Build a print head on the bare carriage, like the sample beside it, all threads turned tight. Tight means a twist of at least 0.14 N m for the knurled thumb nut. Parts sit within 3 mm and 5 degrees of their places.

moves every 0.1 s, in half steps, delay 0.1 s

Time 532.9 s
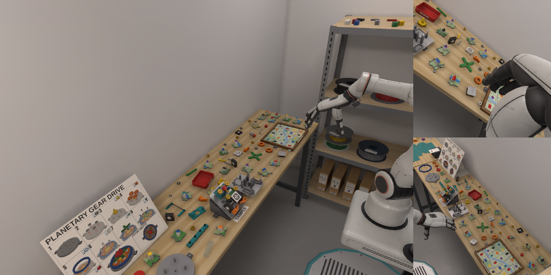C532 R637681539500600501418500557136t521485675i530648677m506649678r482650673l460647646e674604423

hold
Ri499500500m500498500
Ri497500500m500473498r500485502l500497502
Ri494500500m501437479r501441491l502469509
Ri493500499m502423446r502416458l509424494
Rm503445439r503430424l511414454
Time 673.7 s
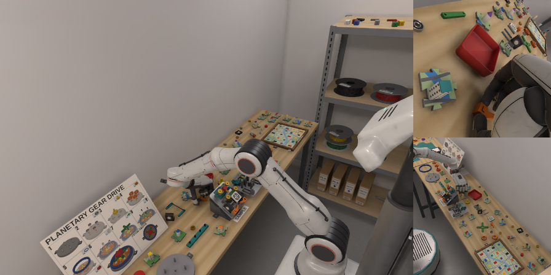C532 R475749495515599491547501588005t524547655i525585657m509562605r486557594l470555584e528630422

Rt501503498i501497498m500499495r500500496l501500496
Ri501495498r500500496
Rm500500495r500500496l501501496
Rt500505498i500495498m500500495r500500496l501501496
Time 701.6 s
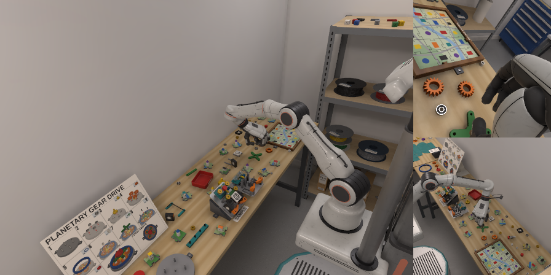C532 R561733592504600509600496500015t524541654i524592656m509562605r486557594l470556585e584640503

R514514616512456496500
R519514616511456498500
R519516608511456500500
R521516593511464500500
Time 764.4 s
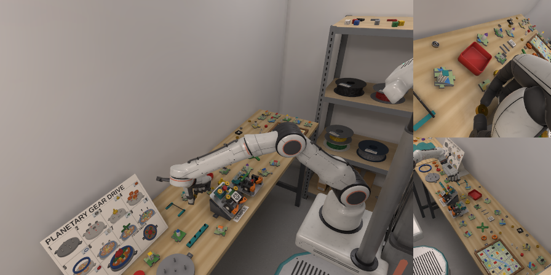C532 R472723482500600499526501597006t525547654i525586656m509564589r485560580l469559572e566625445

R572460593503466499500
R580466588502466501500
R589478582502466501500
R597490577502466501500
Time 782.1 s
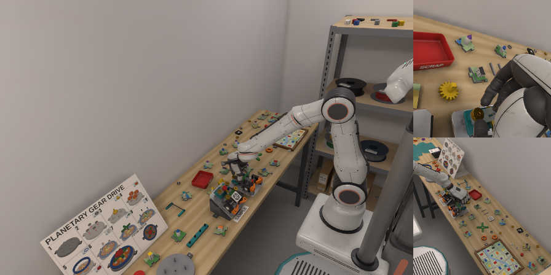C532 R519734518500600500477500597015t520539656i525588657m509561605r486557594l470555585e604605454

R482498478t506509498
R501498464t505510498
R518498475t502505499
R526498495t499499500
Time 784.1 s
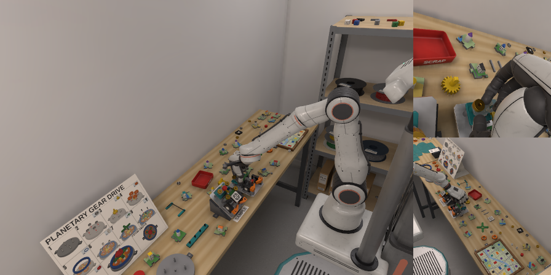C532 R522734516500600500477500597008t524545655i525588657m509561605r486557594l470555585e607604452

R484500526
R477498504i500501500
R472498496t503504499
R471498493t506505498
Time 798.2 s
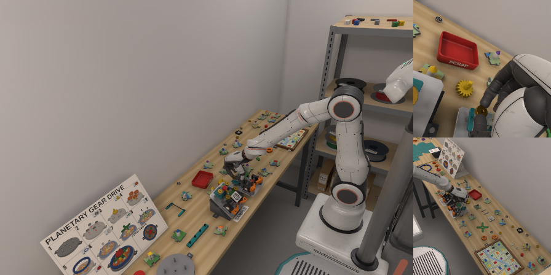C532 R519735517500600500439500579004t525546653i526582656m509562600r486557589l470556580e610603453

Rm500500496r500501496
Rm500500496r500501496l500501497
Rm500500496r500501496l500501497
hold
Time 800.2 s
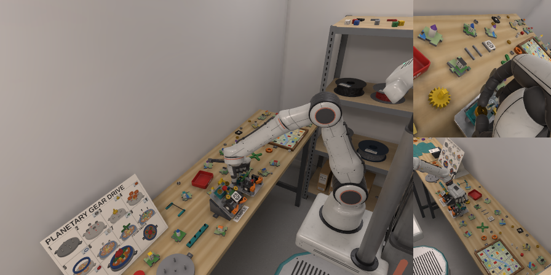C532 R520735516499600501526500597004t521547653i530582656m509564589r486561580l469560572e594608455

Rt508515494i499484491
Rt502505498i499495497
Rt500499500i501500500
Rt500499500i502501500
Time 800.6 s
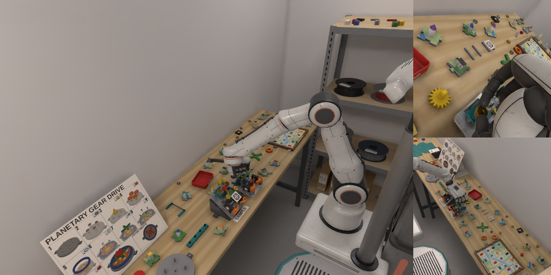C532 R519734516500600500525500597006t521546654i529583657m509564589r486561580l469560572e594608455

Rt501499500i501502500
Rt501498500i500502500
Rt501497500i500503500
Rt501497499
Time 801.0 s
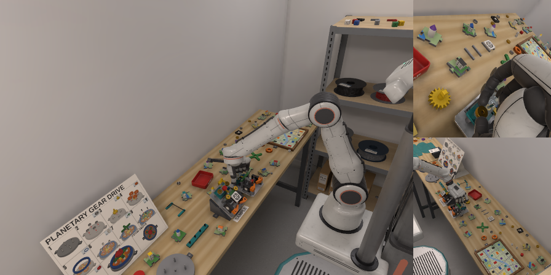C532 R519734516500600501526500597010t521543654i530585657m509564589r486561580l469560572e594608455

hold
Rt501501500i498503499m500498507r500499502l501497504
R503500499500498500500t502503501i497503500m500499508r500497509l500498504
R502500501500482500500i497502500m500499508r500498506l500499506
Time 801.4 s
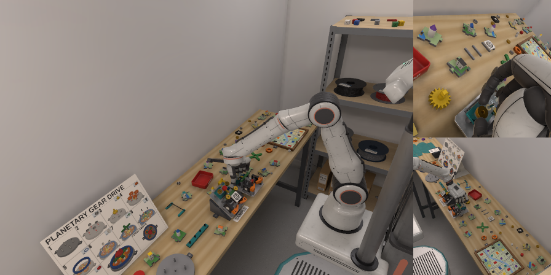C532 R519735516500600501525500597011t523543653i528589656m509562594r486559583l469557575e594608455

R502498501500464500500i497500500m500500509r500499504l500499503
R504498501500444500500i499500500m500500508r500500503l501500502
R503498503497428501500i499500500l501500502
R503498503497422501500t501500501r500500503l501500502
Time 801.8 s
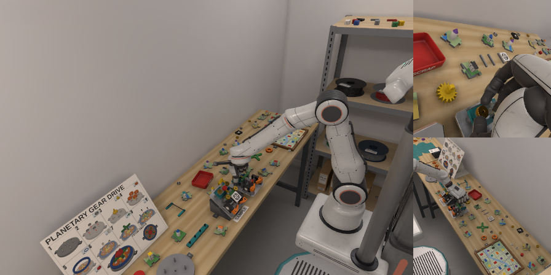C532 R519735517501600500485500599010t524544654i526589656m509562604r486558589l469557579e602605453

R502498501499426502500r500500503l500500502
R502496501501438503500l500500502
R502498501499454502500t500501500r500499502l500499502
R502498501499474504500
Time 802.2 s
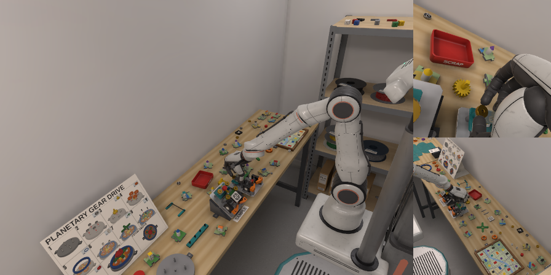C532 R519735517501600500441501581010t525544655i525589657m509562604r486558592l469557582e610603453

Rl501499501
Rl501499501
Rt499500500
hold
Rt500502500i500498500m500500501r500500501l500500501
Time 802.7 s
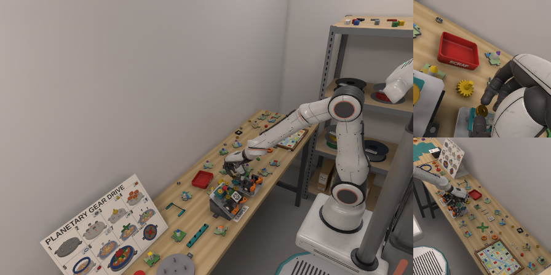C532 R519735517499600500439500579010t524544655i525589657m509562604r486557592l470555583e611603453

R501498503t500505500i500495500
Rt500500499
Rt500499500i500495500
Rt500502499i500498499
Rt501511496i501491495m500500497r500500497l501500498
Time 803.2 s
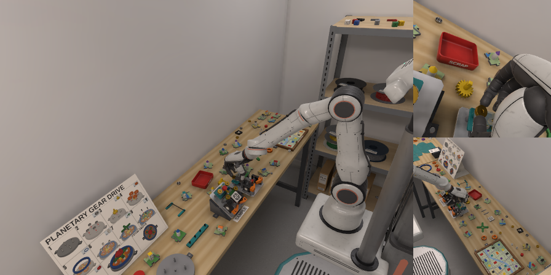C532 R519734517499600500439500579008t524544655i525584657m509562605r486557593l470555584e611603453

Rt502519491i503485491m500499495r500500496l501501496
Rt503522490i504482490r500500496
R500498500500502500500m500500495r500500496l501501496
R500498500500516500500i503482491m500500495r500500496l501501497
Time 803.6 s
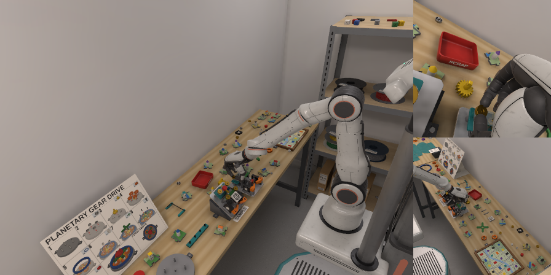C532 R519735517500600500439500579004t524547654i527583656m509561600r486557589l470556580e610603453

R500498500500532500500r499500496l501501497
R500498500501538498500m500500496r499501496l500501497
R500498500501540498500m500500496r500501496l500501497
R500498500502542501500
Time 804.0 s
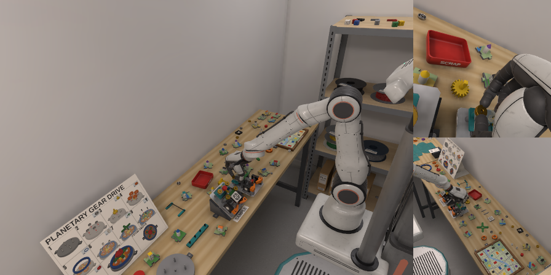C532 R519734517500600500458500591004t522547654i526583656m509562595r486558584l470558576e607604453

R502498501502542501500m500501496r500501497l500501497
R502500501501540498500
R500500500501540498500t507520491m500502498r499502498
R501500498501542498500
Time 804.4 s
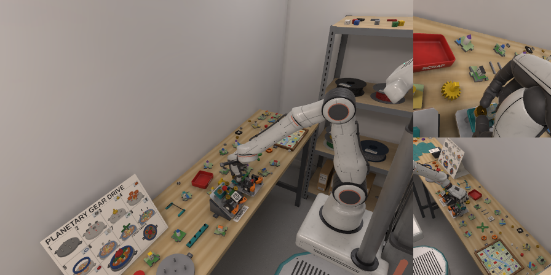C532 R520734517499600500488500599004t521547654i526582656m509563590r486558581l469559573e602605453

R499500497498542499500
R498502499498540499500i503484491m500501499r500502499
R498502499499538497500
R498500499501526498500
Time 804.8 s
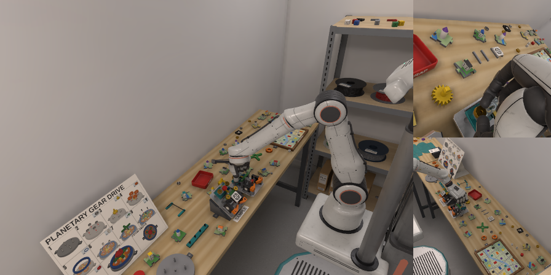C532 R520734516499600500518500598004t519547654i526582655m509564589r486560580l469559573e595608455

Rt511520490
hold
R498500499498502499500
hold
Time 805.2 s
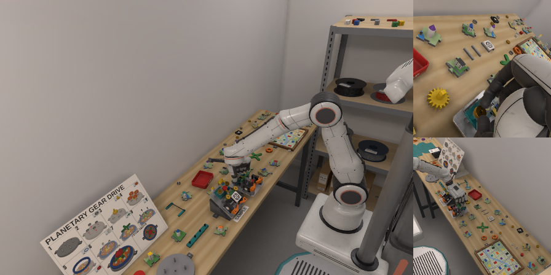C532 R520734516499600501525499597004t518548654i526582655m509564589r486561580l469559573e594608455

hold
R500500500500500500500
hold
Rt511520490i503485492
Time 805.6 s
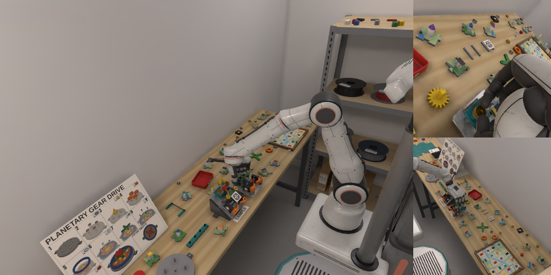C532 R520734516499600501525499597004t520548654i526581655m509564589r486561580l469559573e595608455

hold
Rt510518491i503487493
R497498501t504508497i501494498
Rt499500500i499500500
Rt499499500i499501500
R497500501t500498500i500502500
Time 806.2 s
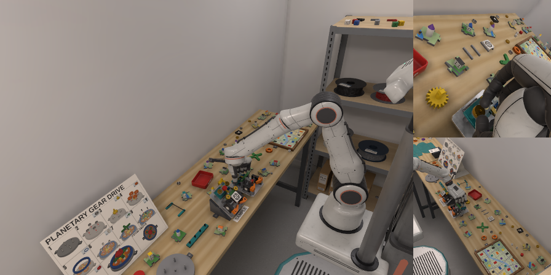C532 R520734516499600501525499597005t519547654i526582655m509564589r486561580l469559573e595608455

Rt501498500i500502500
Rt502497500i500503500
Rt502497500
hold
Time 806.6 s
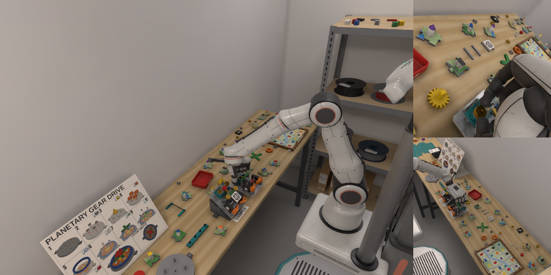C532 R520734516500600501526500597010t520543654i526585655m509564589r486561580l469559573e594608455

hold
Rt501501500i499502500m500498507r500500504l500498505
R500498500500488500500t502502500i499503501m500499508r500499506
R497500501500470500500t503502500m500499508r501495507l501496505
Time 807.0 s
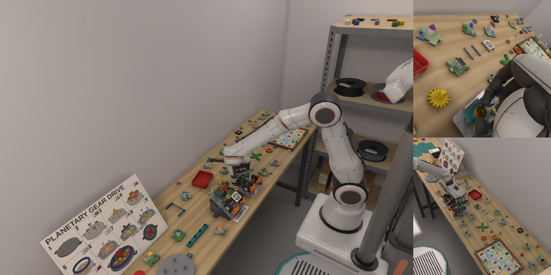C532 R520734516500600500522500598011t521543654i525588656m509563595r486561583l469557576e595608455

R499500502500450500500m499500508r500497507l501499506
R501498503500432500500m500499507r500498506l501499505
R502498501499424502500t501501500m500500503r499500503
R504498501499422502500m500500502r500500502
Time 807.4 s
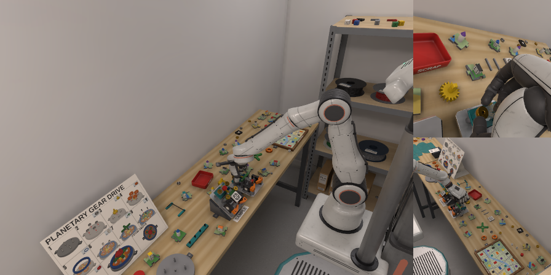C532 R519735517501600500475500597011t524543655i525589656m509562603r486557591l470555582e604604453

R504498501499434502500
R502498501499450502500r500500501
R502498501499468502500
Rt500501500
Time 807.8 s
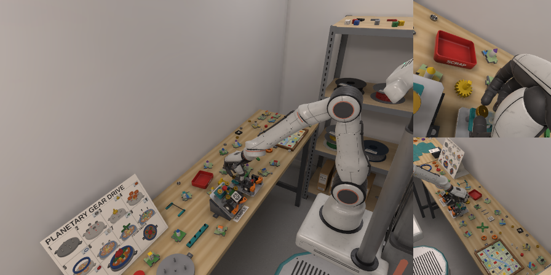C532 R519735517501600501439500579011t524544655i525589656m509562603r486557592l470555583e610603453

R502498501
hold
Ri500499500m500500502r500500502l500500502
Rt501500500i500495500
R502498501t500499500
Ri501495500
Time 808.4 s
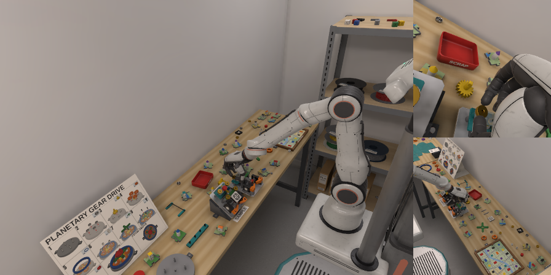C532 R519734517500600500439500579009t525544655i525587657m509562605r486557594l469555584e610603453

Ri501495500
Ri501495500
Rt501506498i501495497m500500499r500500499l501500499
Rt501514495i502489493m500500496r500500496l501501497
Rt502521491i503483489m500500495l501501496
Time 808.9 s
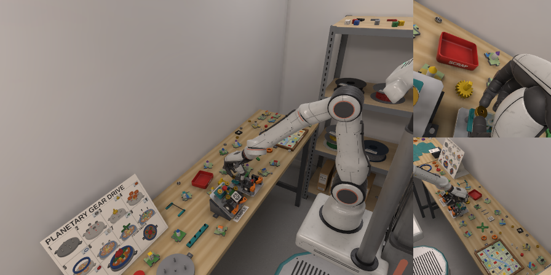C532 R519735517500600500439500579006t525545654i526583656m509562604r486557592l470555583e610603453

Rt502520491i503482489m500500495r500500496l501501496
R502498501t503520492i504481490m500500495r500500496l501501496
Rm500500496r500500496
Rt502520492m500500496r500501496l500501497
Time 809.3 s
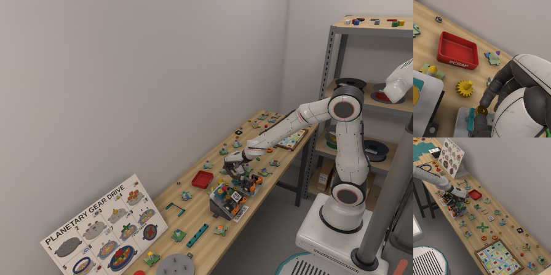C532 R519734517500600500439500579004t525547654i530582656m509562597r486557587l470557578e610603453

Rt502520491m500500496r500501496l500501497
hold
R502500501500512500500m500500496r499501496l500501497
R504500501500528500500
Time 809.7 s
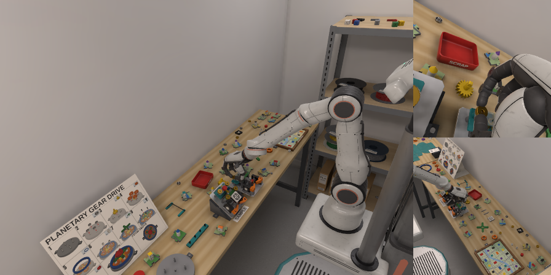C532 R519734517500600500442500581003t523547654i532581656m509562593r486558583l470558575e610603453

R504500501500538500500t504520491m500501497r499501497l500501498
R504500501500540500500
R504500501500540500500t506519491m500502498r500502499l500501499
R504500501500542500500
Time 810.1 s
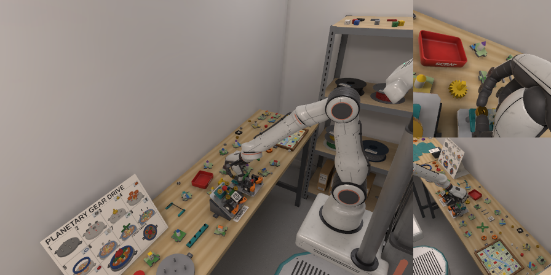C532 R519734516499600500468500595003t521547654i532581656m509563589r486559580l469559573e606604453

R504500501500542500500t508520491r500502499
R504500501500542500500
R506500502501540498500t509520491
R506500502501542498500
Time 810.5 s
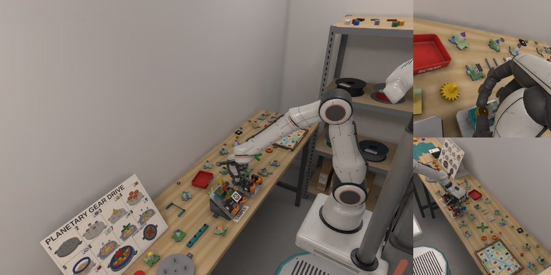C532 R519734516499600500498500600003t520548654i532580656m509564589r486561580l469560572e600606453

R506500500500542500500t510520491
R506500500500540500500
R508500501500530500500
hold
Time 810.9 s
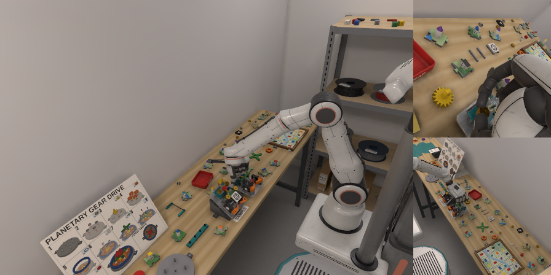C532 R518734516499600501524499597000t527550654i532579656m509564589r486561580l469560572e594608455

hold
R504498500500500500500
hold
Rt504519491i498481490
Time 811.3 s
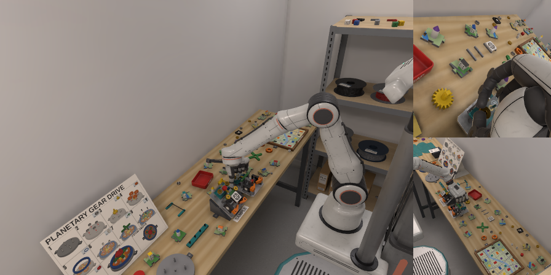C532 R517735516500600501525499597000t530553653i532577655m509564589r486561580l469560572e593609455

hold
hold
Rt495513495i502482489
hold
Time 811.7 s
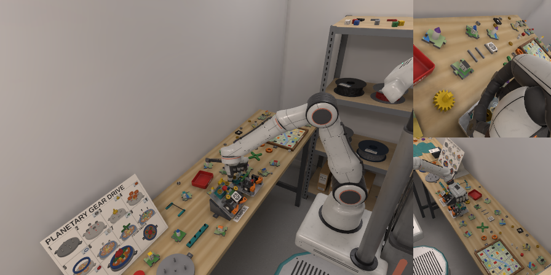C532 R517734517500600500524500597000t532559650i527576656m509564589r486561580l469560572e593609455

Rt497512495m500500501
Rt495504497i502490492m500499505r500499502l501498503
Rt494491502i499504497m500499508r500497509l501498504
Rt493483505i498513499m500498513l501497510
